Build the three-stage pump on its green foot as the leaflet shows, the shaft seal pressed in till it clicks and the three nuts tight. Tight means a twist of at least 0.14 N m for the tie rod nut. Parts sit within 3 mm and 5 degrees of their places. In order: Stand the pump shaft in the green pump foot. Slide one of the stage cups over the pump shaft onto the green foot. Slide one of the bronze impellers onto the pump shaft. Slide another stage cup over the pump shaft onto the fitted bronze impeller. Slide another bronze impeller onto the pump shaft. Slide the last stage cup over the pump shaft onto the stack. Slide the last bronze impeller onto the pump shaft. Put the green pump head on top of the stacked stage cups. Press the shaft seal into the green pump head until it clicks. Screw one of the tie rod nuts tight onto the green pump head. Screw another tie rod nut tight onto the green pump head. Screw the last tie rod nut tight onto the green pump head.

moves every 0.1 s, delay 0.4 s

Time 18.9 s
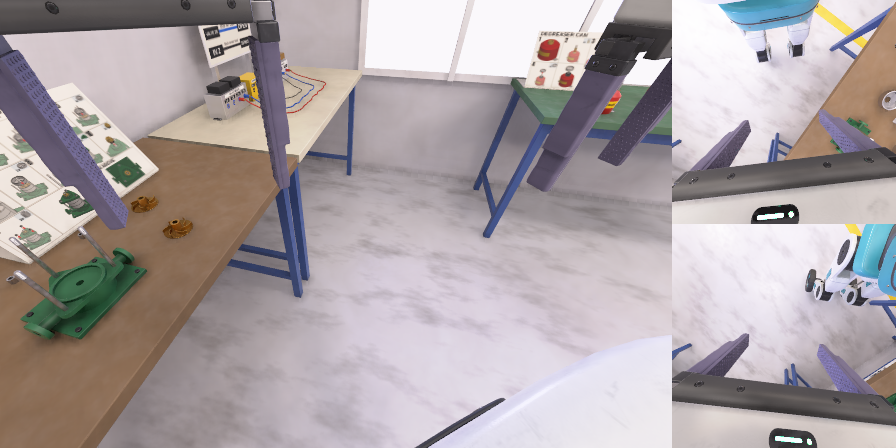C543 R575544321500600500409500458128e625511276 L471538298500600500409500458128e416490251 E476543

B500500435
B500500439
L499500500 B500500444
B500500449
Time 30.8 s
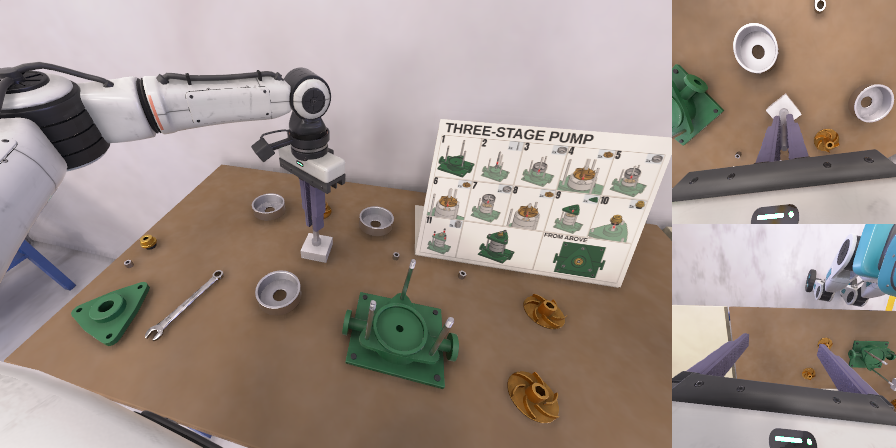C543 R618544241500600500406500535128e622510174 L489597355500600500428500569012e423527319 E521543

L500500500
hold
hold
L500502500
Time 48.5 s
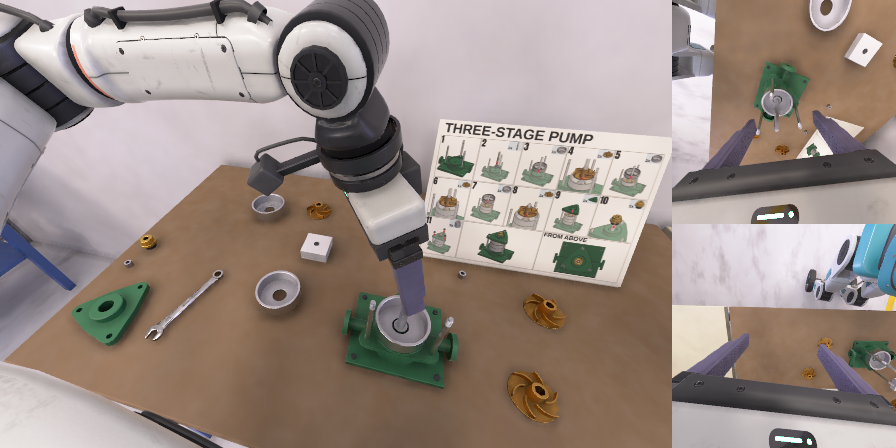C543 R618544241500600500406500535128e622510174 L516574307527596508473500596105e424517318 E521543

L460528516498499508500
L461530516498500508500
L461530515498500507505
L463530515499500507500
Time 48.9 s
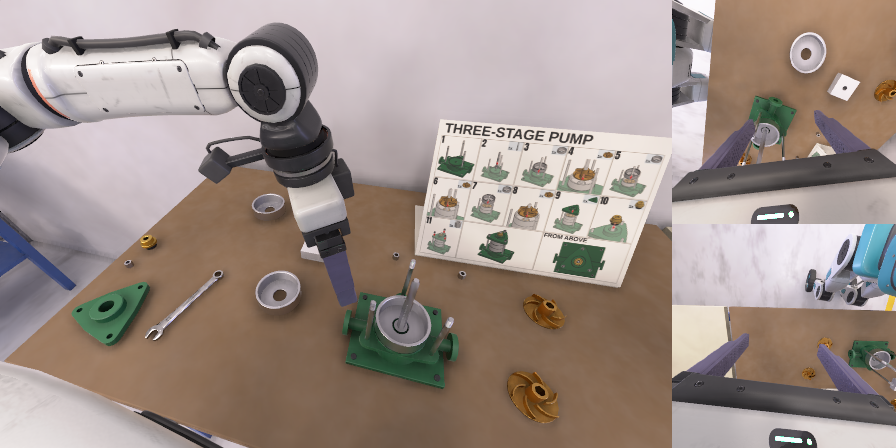C543 R618544241500600500406500535128e622511174 L496584314515599504472500596111e410523314 E521543

L466530513499500507500
L476527509499500505500
L487523505e495506497
L495513502
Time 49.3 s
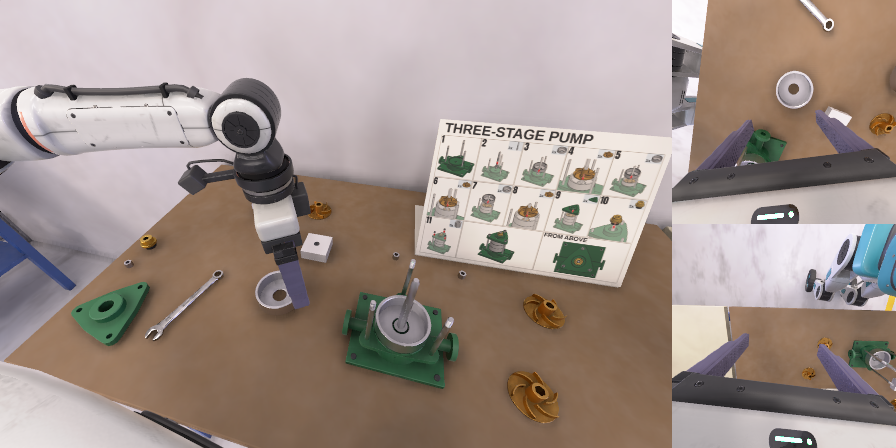C543 R618544241500600500406500535128e622510174 L479597321505600501472500596116e401530310 E521543

L499504500
hold
hold
hold
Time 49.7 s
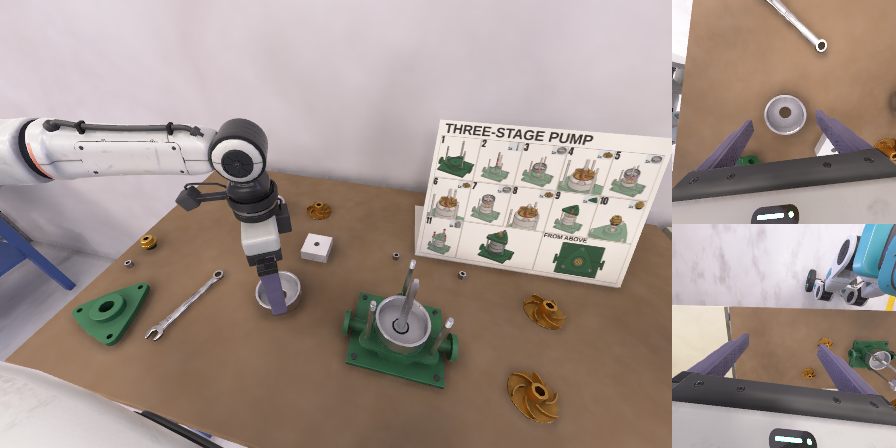C543 R618545241500600500406500535128e622511174 L471608324500600500472500596116e398534308 E521543

hold
L501499501
hold
hold
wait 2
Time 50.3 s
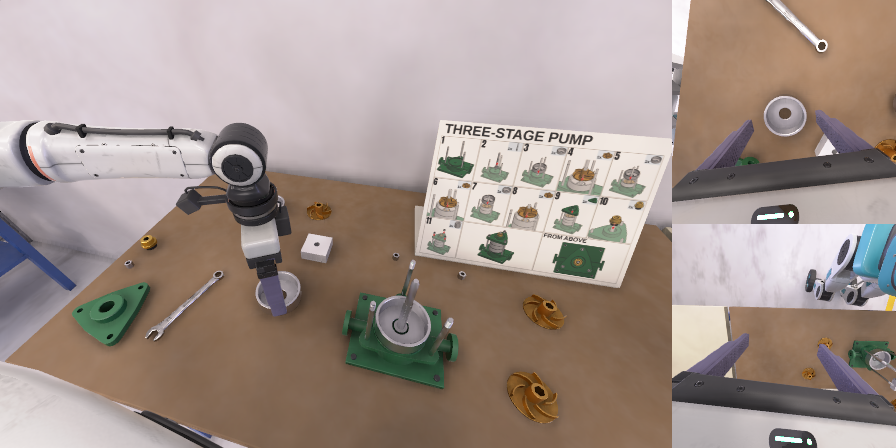C543 R618545241500600500406500535128e622511174 L472608324500600500472500596116e398534308 E521543

R501501500501501501500
R503503501501502502500
R505506502502503504500e502508498
R506508503503504505500e503513497
R507510504504505506500e505518498
R508514506504505507500e506521499
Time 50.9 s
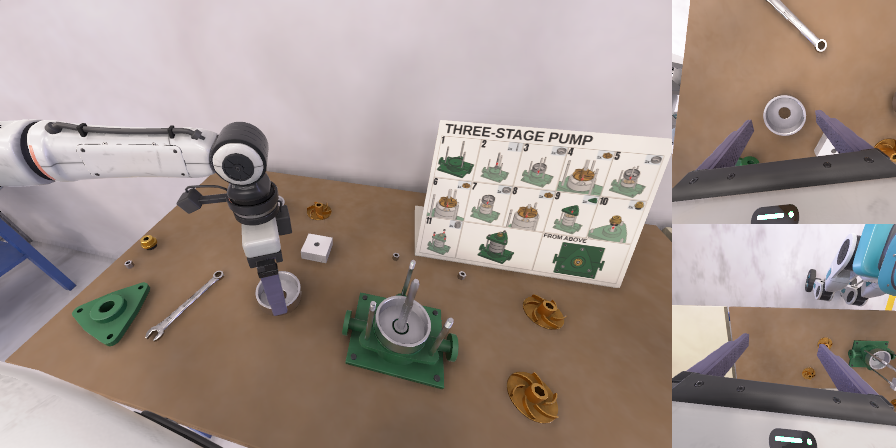C543 R618545241499600501407499536128e623512174 L472607324501600500472500596116e398534308 E521543

R508517509504505509500e507525501
R507519512504505510500e508528505
R506521516504505510500e508528508
R503523520504504510500e509528512
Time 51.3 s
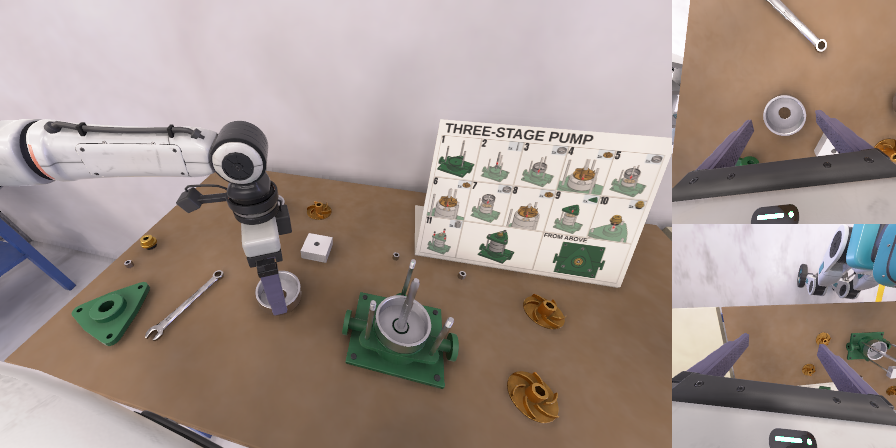C543 R621549243490599506410489542128e625520173 L472607324501600500472500596116e398534308 E521543

R500524525503503511500e508531516
R496524530502502510500
R493524534501500509500e508530530
R489523539501499508500e505509526
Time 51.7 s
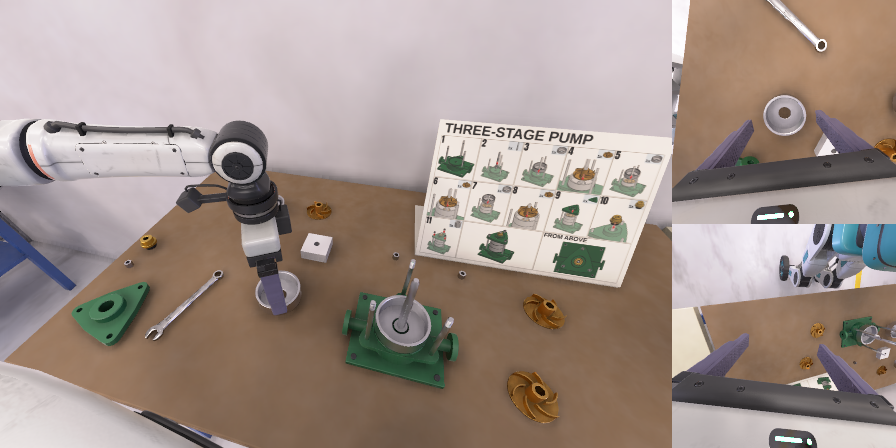C543 R624558249475596514416472547128e628532177 L472607324501600500472500596116e398534308 E521543

R485519541500498506500e504509532
R481517543499496504500e503509540
R479515543498495501500e501505543
R478511542498495498500e499499544
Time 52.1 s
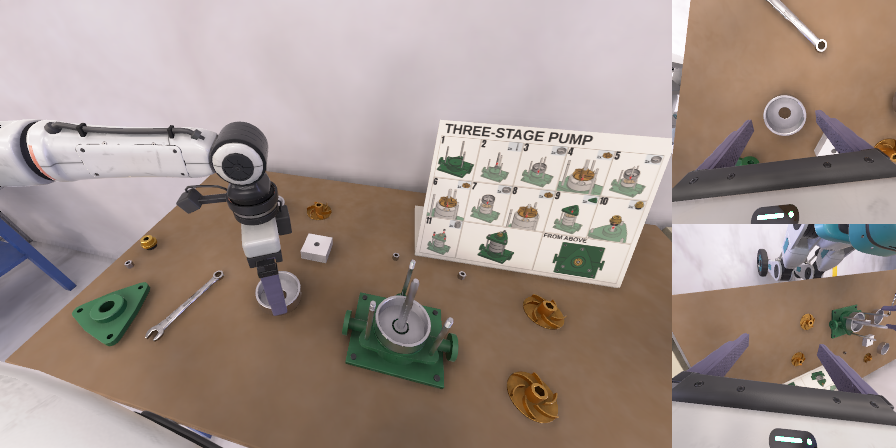C543 R622569263461591516423458548128e632545190 L472607324500600500472500596116e398534308 E521543

R477507541498495496500e497491543
R479504538497495494500e494487543
R482502535497495491500e492483541
R484500532498496489500e491479536
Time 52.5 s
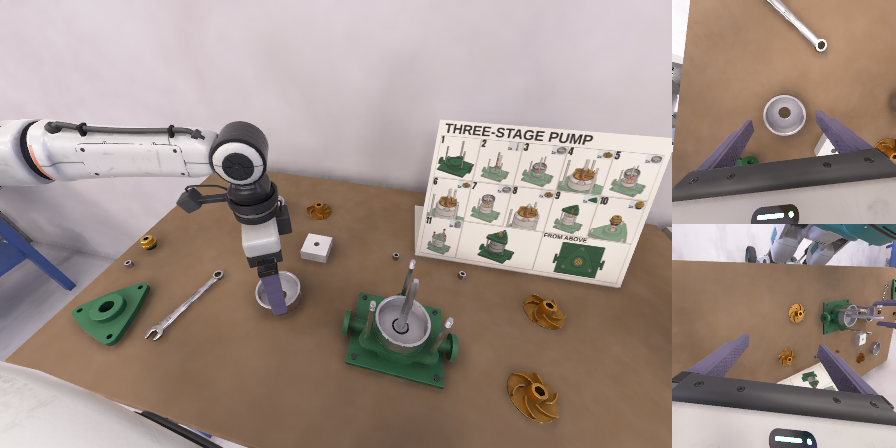C543 R613576282456589511422456544128e632547210 L472607324500600500472500596116e398534308 E521543

R488497529499497488500e489478531 Le500501500
R491494525499497488500e488475528
R494493521499498488500e488475522
R497492519500499488500e488478519
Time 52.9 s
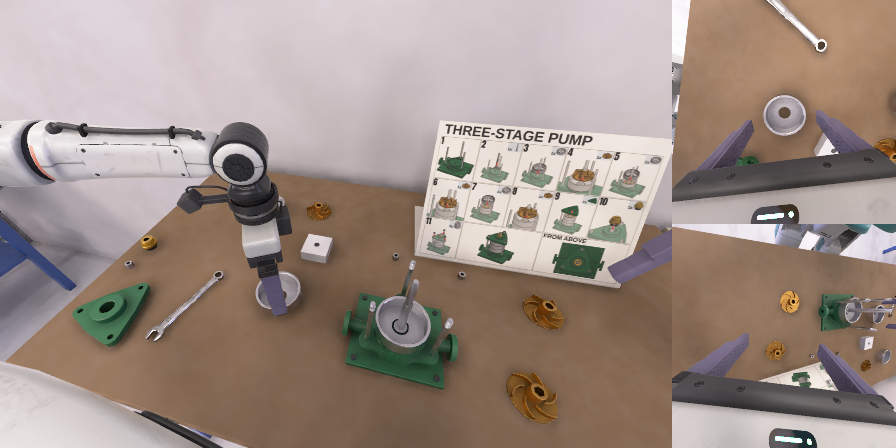C543 R604578299465594502414467539128e628540229 L472607324500600500472500596116e398534308 E521543

R500492516501499489500e489481516
R501492513501499490500e490482512
R502493510500500492500e491485509
R502494507500500494500e493489507
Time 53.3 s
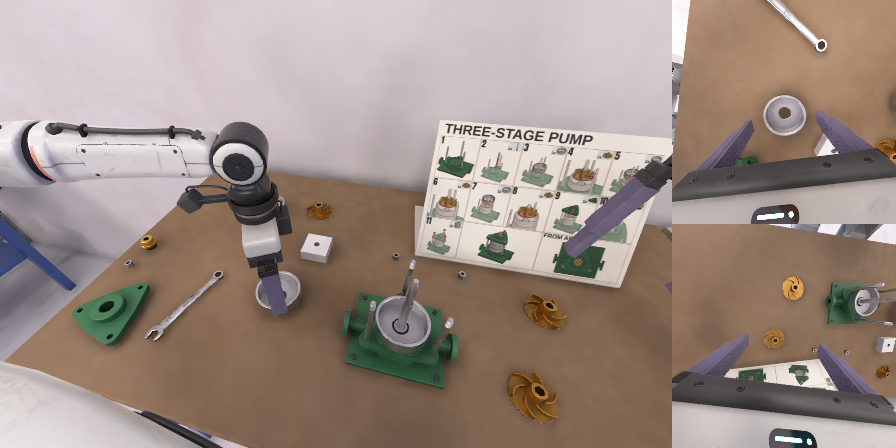C543 R600575309483599499408485536128e623529240 L472607324500600500472500596116e398534308 E521543

R501496505501500496500e496493504
R501498502
hold
R500500500
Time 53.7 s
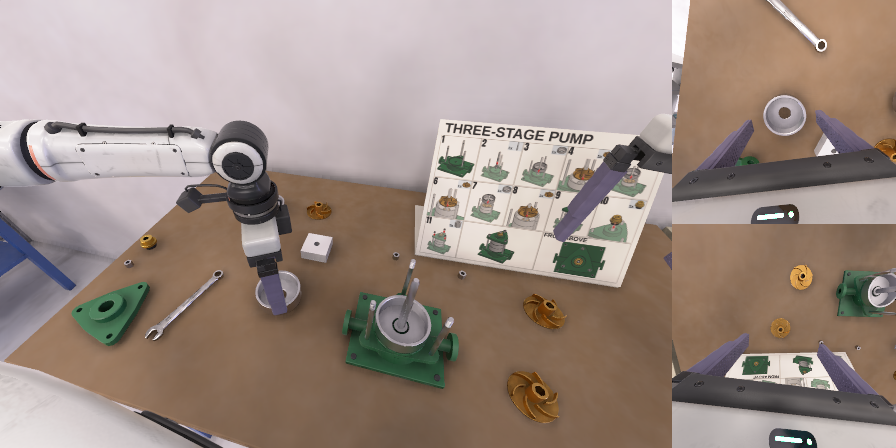C543 R601572315497600499407498535128e619522245 L472607324500600500472500596116e398534308 E521543

hold
hold
R500514500500500500482 L500510500
R500530500500500500460 L500519501
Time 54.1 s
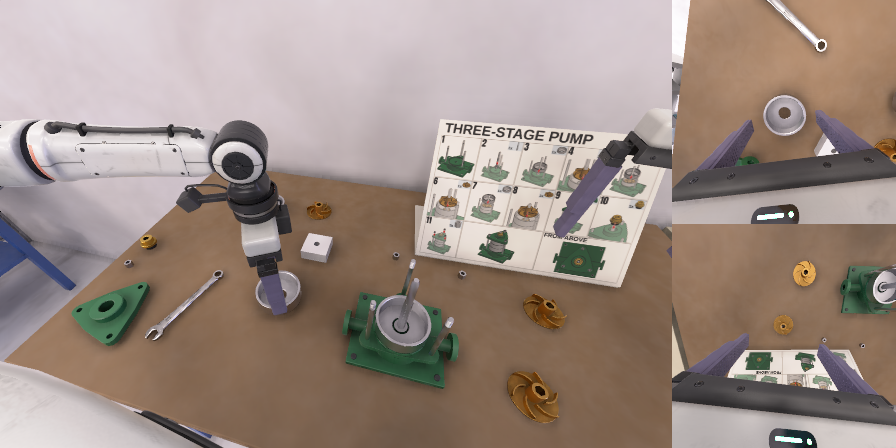C543 R601571316500600500407500535128e618521245 L472607324500600500472500596116e398534308 E521543

R500543500499500500460 L501520501e503504502
R500548500500500500460 L501516501
R500550500500500500460 L500510501
R500549499500500500462 L499506500
R500541500
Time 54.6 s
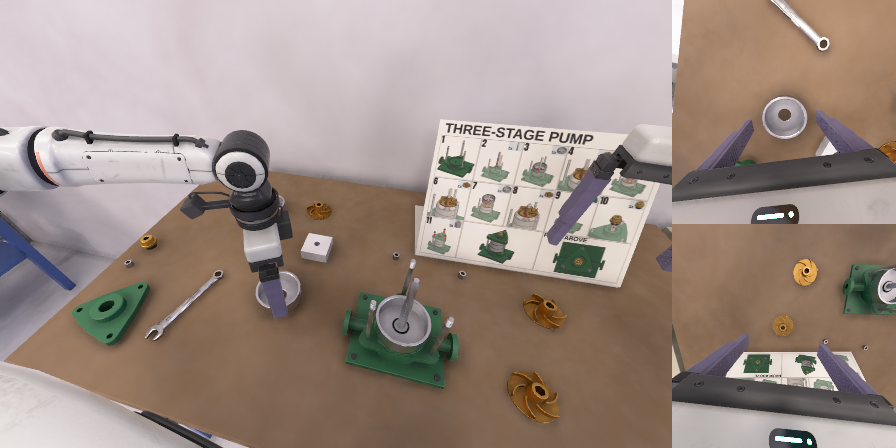C543 R601580316500600500407500535115e620527244 L472612324500600500472500596116e399536309 E521543

R500529500 L500501500
R500515500
R500505500
hold
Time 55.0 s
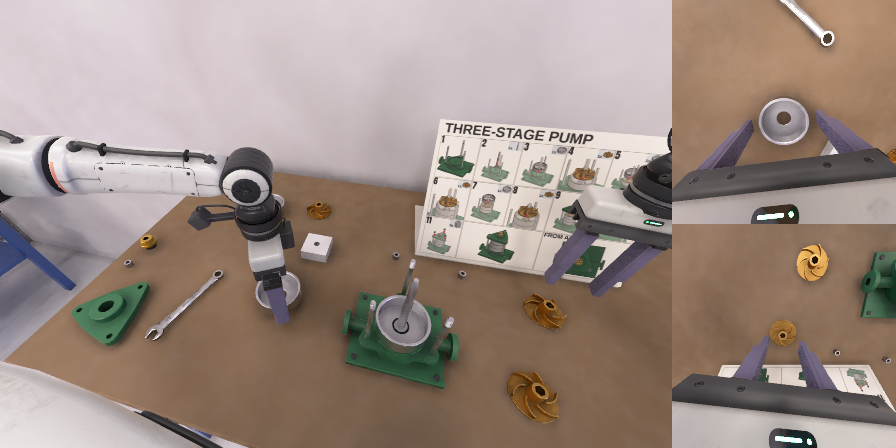C543 R601602315500600499406500535048e621536243 L472617324500600500472500596116e399537309 E521543

L500500499500500501460
L500500500500500501460
L500500500500500500460
hold
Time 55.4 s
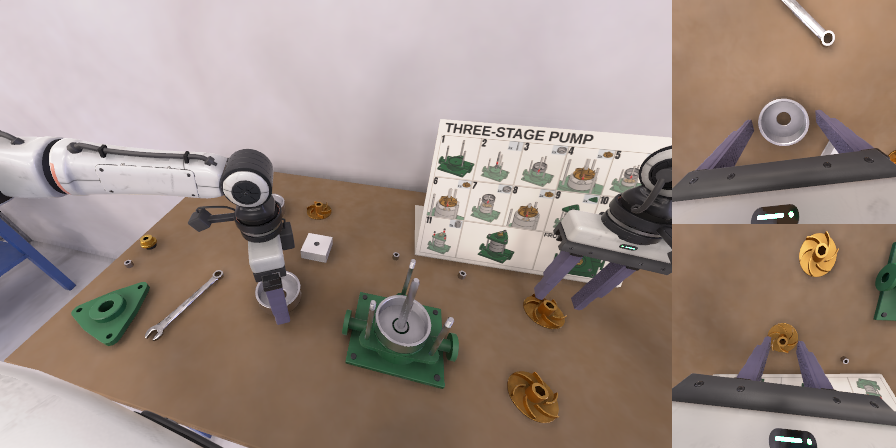C543 R601607316500600500406500535048e621538243 L472617324500600500472500596116e399537309 E521543

L500500500500500500460
L500500500500500500460
L500498500500500500490
L500489500500500500490
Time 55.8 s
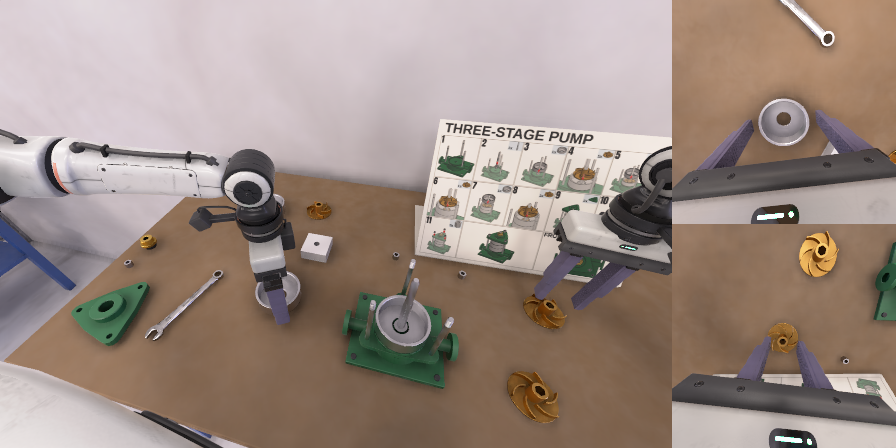C543 R601607316500600500406500535048e621538243 L472617324500600500472500596101e399537309 E521543

L501479500500500500490
L501475500
L500477501
L499486500
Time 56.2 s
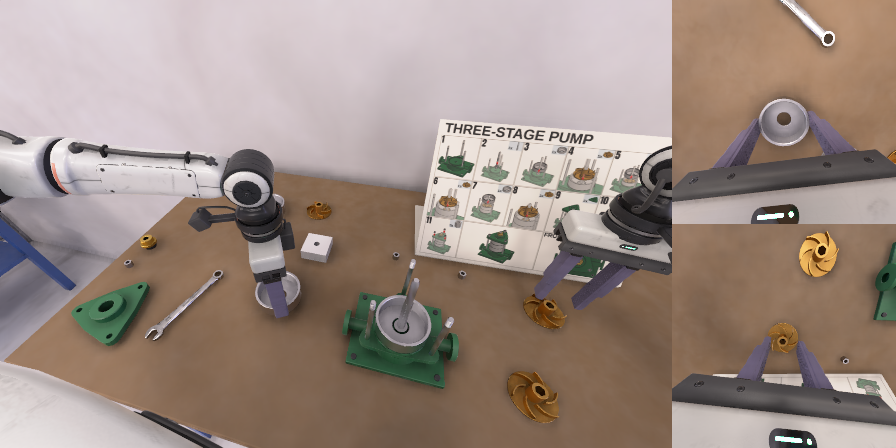C543 R601607316500600500406500535048e621537243 L472616324500600500472500596087e399536309 E521543

L500495500
hold
hold
hold
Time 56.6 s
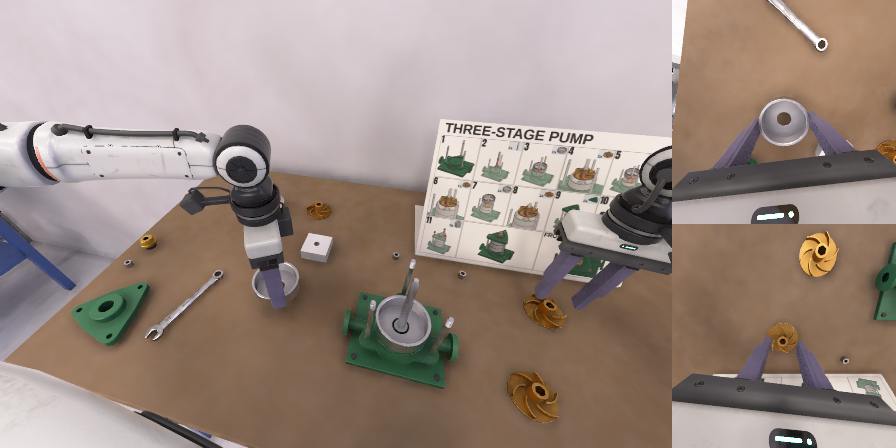C543 R601607316500600500407500535048e621537243 L472607324500600500472500596087e398533309 E521543

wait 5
R502510501
R503519502
R502519501 L500499500
R501514500
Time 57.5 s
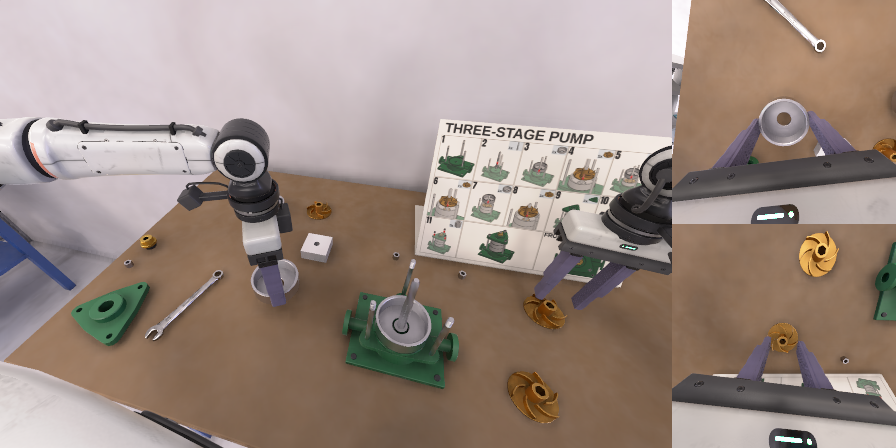C543 R601607316500600500406500535048e621538243 L472607324500600500472500596087e399533309 E521543

R500510500
R500506500
hold
hold
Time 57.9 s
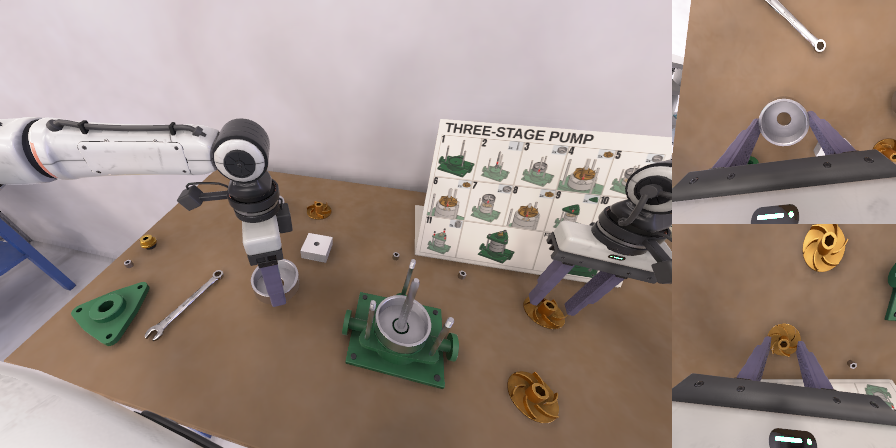C543 R602615316500600500406500535048e621541244 L472607324500600500472500596087e399533309 E521543

R500500500500500500460
R500500500500500500460
R500500500500500500460
hold
R500500500500500500469
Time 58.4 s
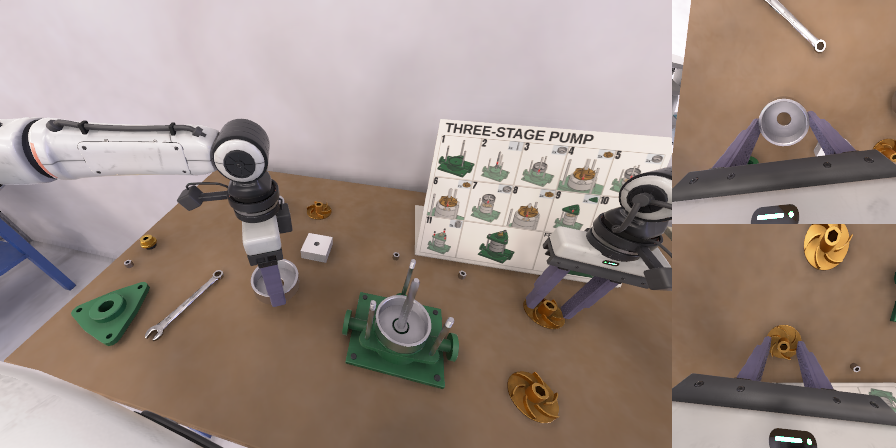C543 R602616316500600500406500535048e621541244 L472607324500600500472500596087e398533309 E521543

hold
R500498500
R500489500
R500479500
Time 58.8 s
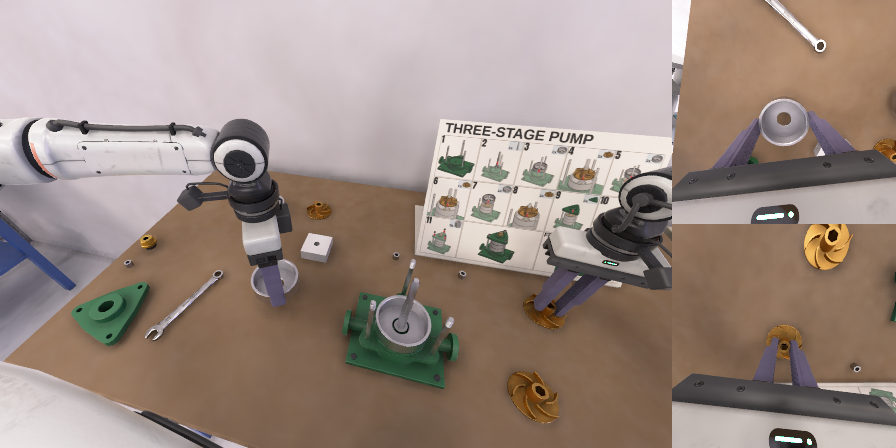C543 R602616316500600500406500535021e621542244 L472607324500600500472500596087e398533309 E521543

R500476500
R500479499e500488499
R500487500
hold
hold
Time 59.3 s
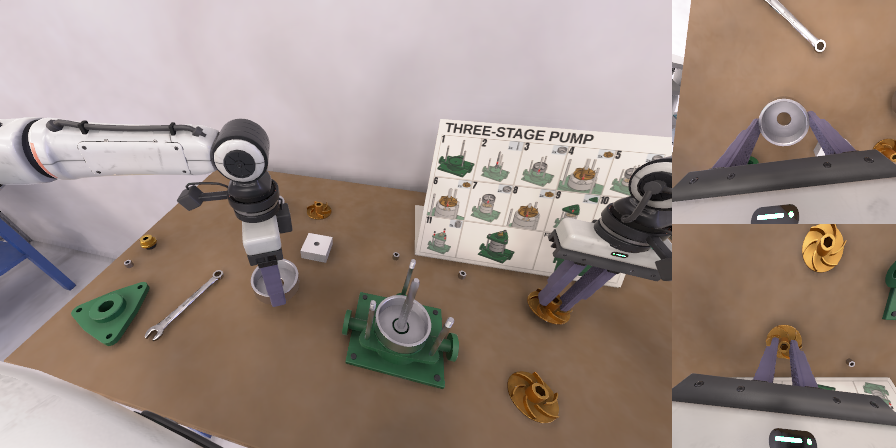C543 R602610316500600500406500535021e621539244 L472607324500600500472500596087e399533309 E521543

R490493498
R478486496
R469479494
R464475493
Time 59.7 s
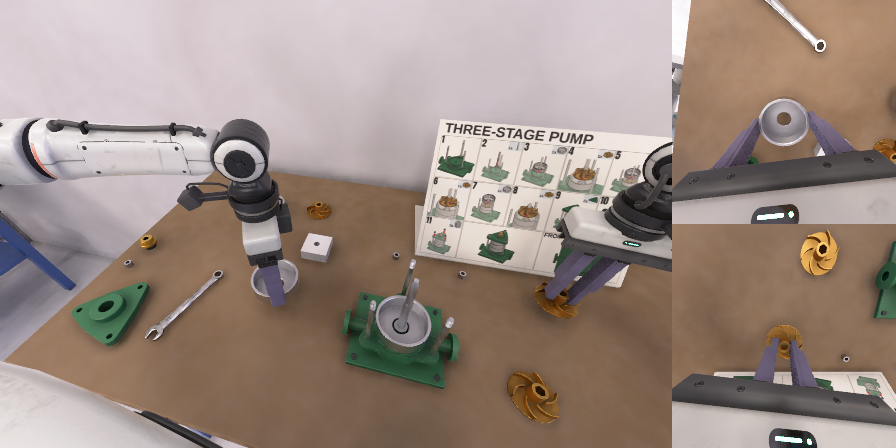C543 R602606316500600500406500535021e621537244 L472607324500600500472500596087e398533309 E521543

R461474493
R459474492
R459473492
R460473492
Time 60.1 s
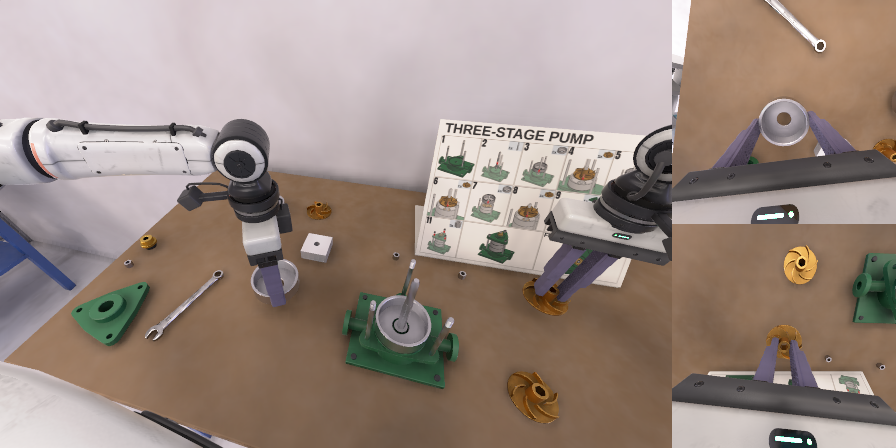C543 R589598314500600500407500535021e620533245 L472607324500600500472500596087e398533309 E521543

R460474493
R460474493e484482514
R460473492
R460473492
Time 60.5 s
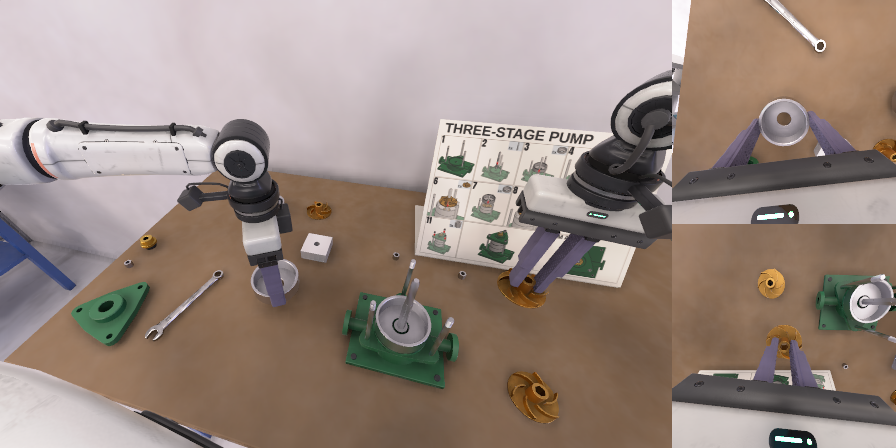C543 R571586310500600500406500535021e615527250 L472607324500600500472500596087e399533309 E521543

R459475492
R459477492
R458483492
R458490492
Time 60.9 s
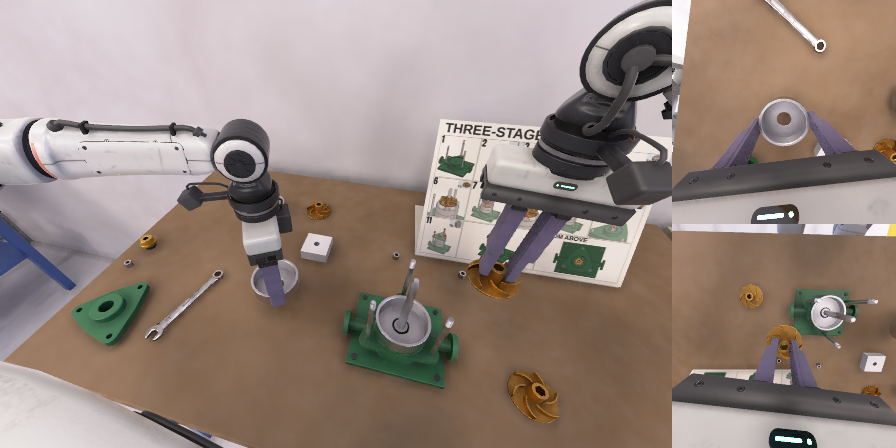C543 R553575307500600500406500535021e607520257 L472607324500600500472500596087e399533309 E521543

R465497493
R474501495
R486501498500501501500
hold
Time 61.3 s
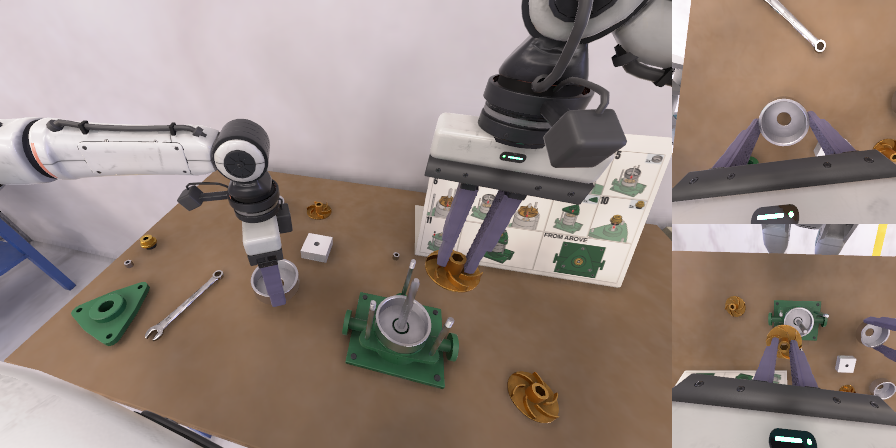C543 R534567303501600500406501535021e596514264 L472607324500600500472500596087e399533309 E521543

hold
hold
R501505499
R501510500
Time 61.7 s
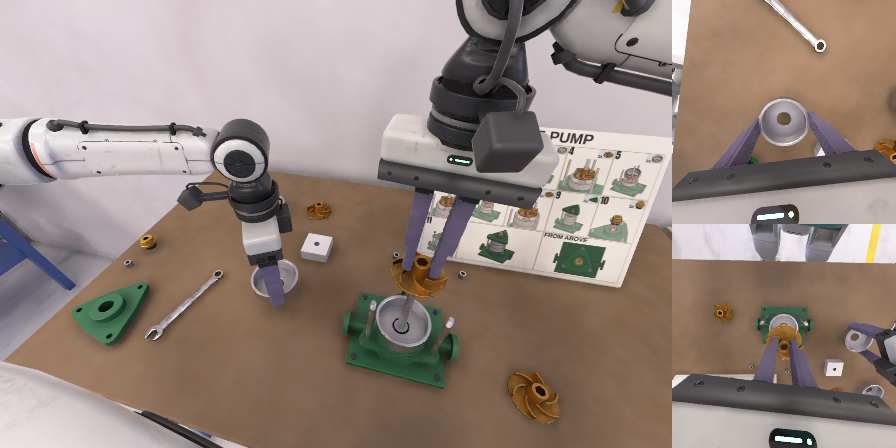C543 R527568302500600500407500536021e592514266 L472607324500600500472500596087e399533309 E521543

R501510500
R500509500
R500510500
R500514500
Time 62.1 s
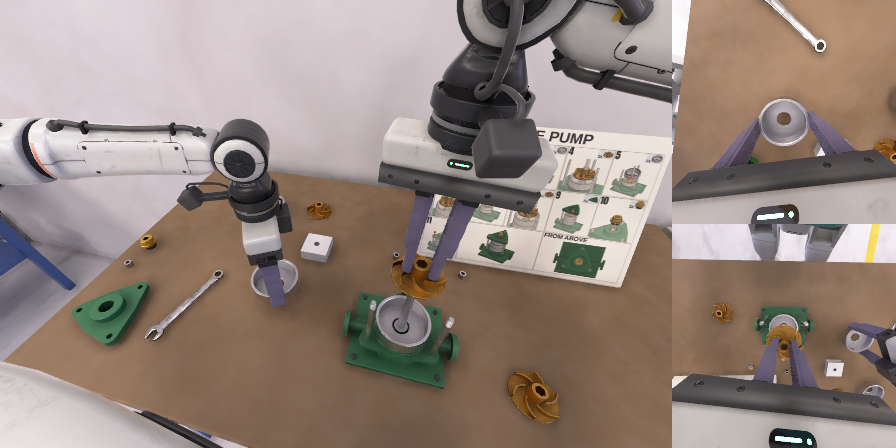C543 R528570302500600500407500536021e593515266 L472607324500600500472500596087e398533309 E521543

R500521499e504507500
R500526499
R500521500
R500514500
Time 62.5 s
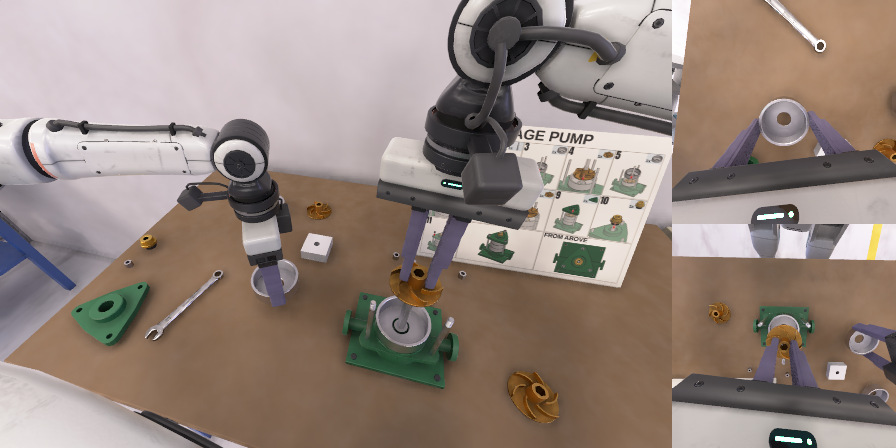C543 R528575302500600500407500536021e593518267 L472607324500600500472500596087e398533309 E521543

R500511499
R500513499
R500522500
R500530500
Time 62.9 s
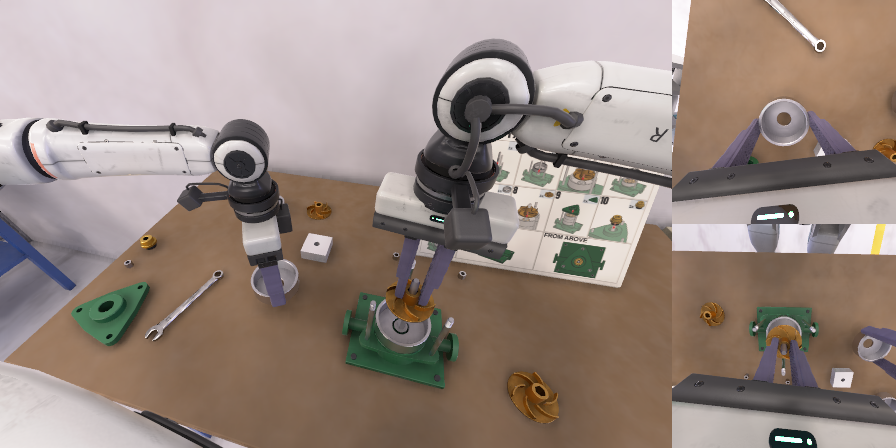C543 R528585302500600500407500536021e594521267 L472607324500600500472500596087e398533309 E521543

R500530499
R500524499
R500516500
R500509500
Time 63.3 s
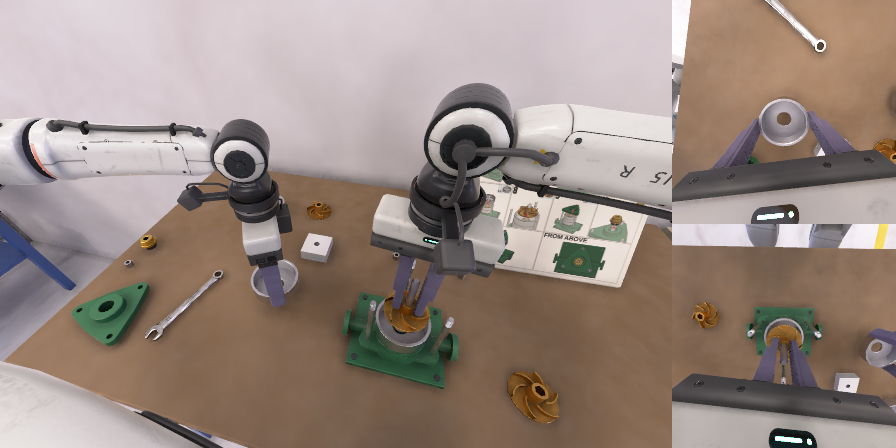C543 R528595302500600500407500536021e595527268 L472607324500600500472500596087e398533309 E521543

R500504500
hold
hold
R500500499500499500515
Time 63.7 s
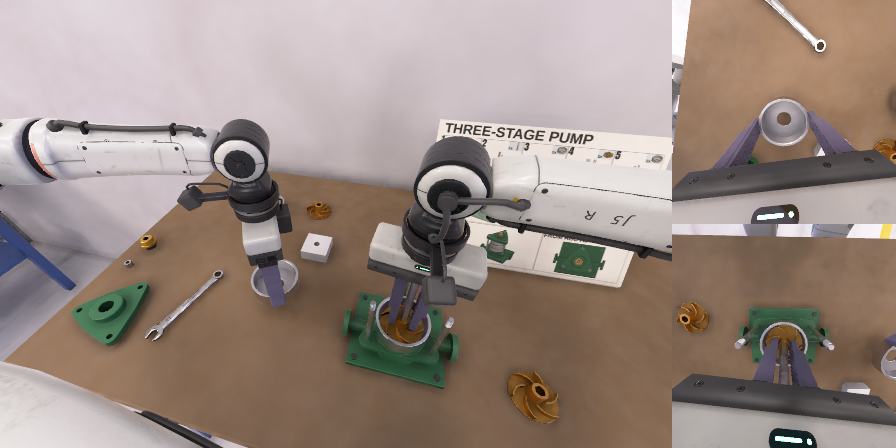C543 R528603302500600500407500536021e595531269 L472607324500600500472500596087e398533309 E521543

R500500499500499500513
R500500500500500500500
hold
hold
hold
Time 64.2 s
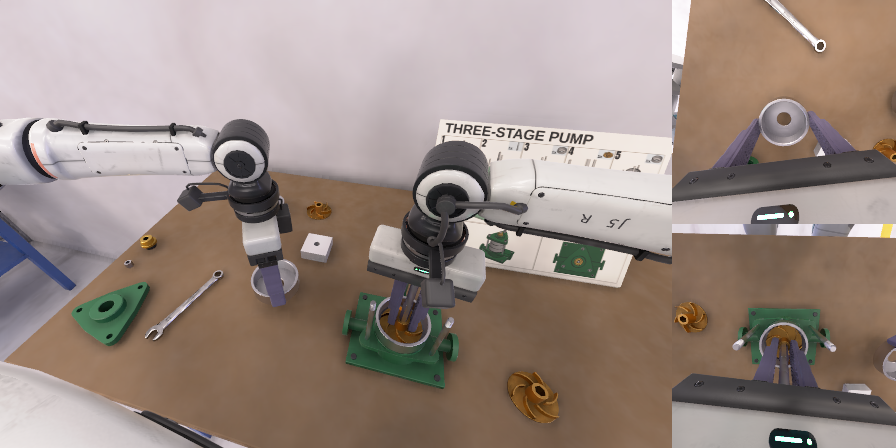C543 R528603302500600500407500536021e595531269 L472607324500600500472500596087e398533309 E521543

R500498499
R500487499
R501474500
R500462500
R500455500 L501497499
